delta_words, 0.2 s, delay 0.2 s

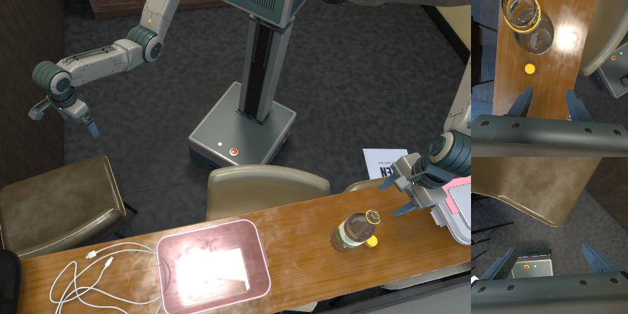R -429 891 591, 0 100 0, -85 0 52, 110. L 420 714 293, -11 99 -3, -33 0 94, 56. Camera 1836, 6 87 48, 100 -7 0

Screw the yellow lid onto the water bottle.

R right 0 L right 7 down 66 near 45 tipnear 1 ccw 29 tipleft 1
